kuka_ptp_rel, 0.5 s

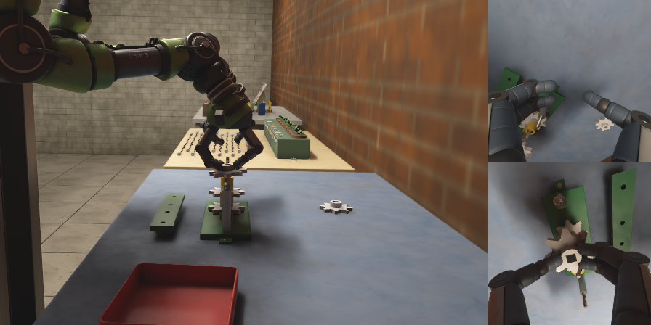R joints -41 -11 108 -31 -70 -127, 383 -28 118, 1 0 -100, -99 14 -1, 18, tips 0 -17 127, 12 18 130, -12 18 131. L joints -9 -22 119 -26 -66 -137, 379 217 135, 0 0 -100, 87 50 0, 36, tips 0 27 130, 12 -26 131, -12 -26 131. Torso joints 815. Base. Camera 388 -1014 320, 3 98 -18, 100 -2 2

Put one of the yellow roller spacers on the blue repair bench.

R: PTP_REL {A1 9.66, A2 -5.22, A3 6.49, A4 1.70, A5 0.46, A6 -3.76}
R: GRIP(3.7)
R: SET_thumb({thumb_x 0.0, thumb_y -0.4, thumb_z 1.2})
L: PTP_REL {A1 -18.51, A2 4.02, A3 -2.90, A4 -3.69, A5 -4.86, A6 6.94}
L: GRIP(35.9)
